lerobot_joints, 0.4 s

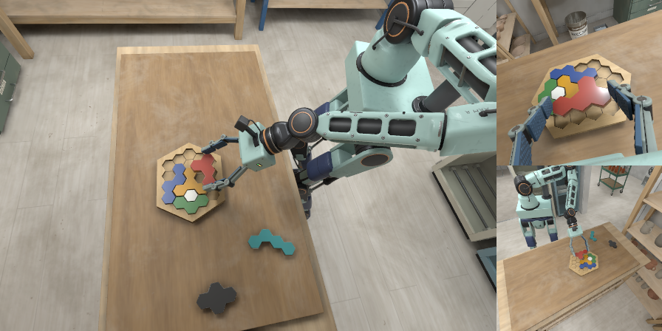R joints -105 75 -64 125 150 27 105, 475 337 95, 74 17 -65, 22 -98 0, 99. Torso joints 399. Base. Camera 409 640 719, -5 -47 -88, -99 -11 12
{"j1.pos": -105.2, "j2.pos": 75.3, "j3.pos": -63.9, "j4.pos": 125.3, "j5.pos": 150.3, "j6.pos": 26.7, "j7.pos": 104.8, "grip.pos": 72, "t1.pos": 399.3, "forward.pos": 0.0, "left.pos": 0.0, "turn_left.pos": 0.0}

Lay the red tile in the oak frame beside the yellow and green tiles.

{"j1.pos": -106.4, "j2.pos": 76.0, "j3.pos": -62.6, "j4.pos": 124.5, "j5.pos": 151.8, "j6.pos": 26.2, "j7.pos": 104.7, "grip.pos": 65, "t1.pos": 398.2, "forward.pos": -0.1, "left.pos": 0.2, "turn_left.pos": 0.0}
